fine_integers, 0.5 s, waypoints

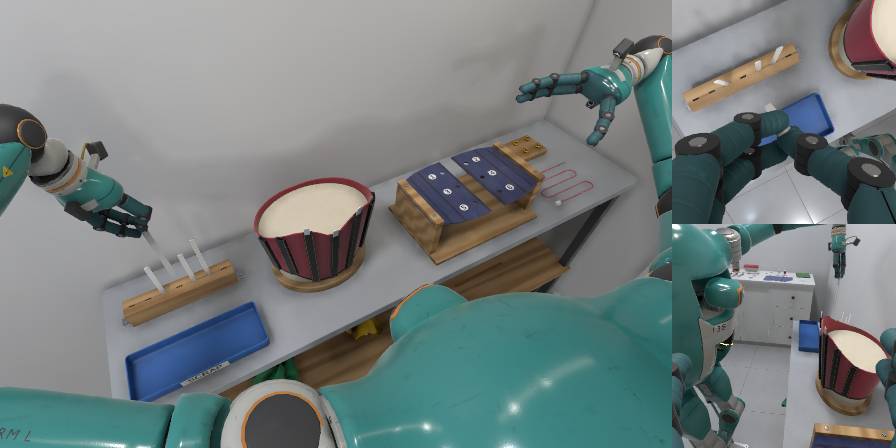R 400 -346 413, -22 96 -16, 96 24 10, 126, tips 0 -75 146, 12 74 147, -12 74 147. L 467 402 334, 19 -21 -96, -33 -93 13, 0, tips 0 4 144, 12 -5 146, -12 -4 144. Base. Camera -42 191 804, 64 -17 -75, -31 -95 -4
39988,-34592,41324,-10753,-15102,-10431,12610,0,-7490,14558,1151,7364,14674,-1152,7364,14674,46652,40173,33372,29102,-4743,3322,0,0,400,14397,1151,-495,14588,-1152,-371,14440,0,0,0

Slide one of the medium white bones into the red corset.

40034,-34597,41257,-10769,-15084,-10423,12610,0,-7487,14560,1151,7360,14675,-1152,7360,14675,46230,21309,39047,29940,-1029,4363,54,0,-371,13949,1151,383,14207,-1152,53,14227,5,20,2
